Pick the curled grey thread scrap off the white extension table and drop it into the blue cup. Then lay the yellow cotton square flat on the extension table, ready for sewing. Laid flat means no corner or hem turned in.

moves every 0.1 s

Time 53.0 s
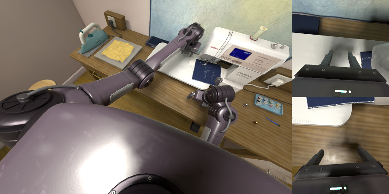C563 R581637310512595529593500463110e549624218 L574625396522590538587500451050e497579312

hold
hold
hold
L499501501
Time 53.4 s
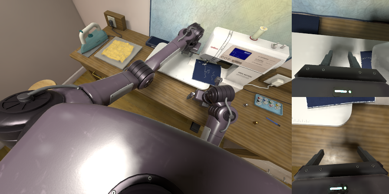C563 R581637310512595529593500463110e549624219 L574625396522590538587500451050e497579312

L499503502
L499504501
L499504500
L499504499
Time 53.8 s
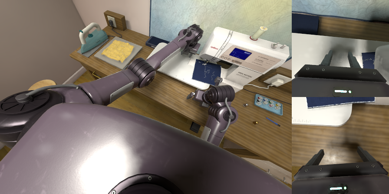C563 R581637310512595529593500463110e549624218 L574627397522590538587500451050e497577312

L498504499
L498504498
L498505498
L498507498
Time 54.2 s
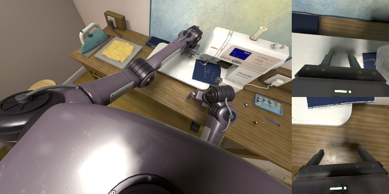C563 R581637310512595529593500463110e549624219 L574628397522590538587500451050e498577312

R500500500500500500500 L498499499
hold
hold
L498499498
hold
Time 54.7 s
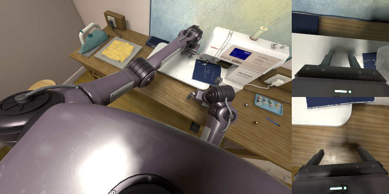C563 R581637310512595529593500463110e549624219 L574628397522590538587500451050e498576312

hold
L498500498
L498500498500500500460
L498500498500500500460
L498500498500500500460
hold
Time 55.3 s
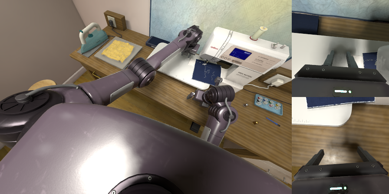C563 R581637310512595529593500463110e549624219 L574628397521590538587500451032e498577312

L498500498500500499461
L498500498
hold
hold
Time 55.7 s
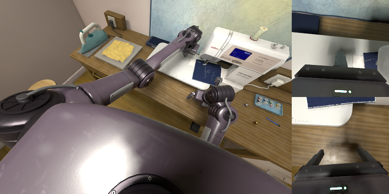C563 R581637310512595529593500463110e549624219 L574628397522590538587500451000e497578312

hold
L500496498
R499499499 L499492498
L496486498
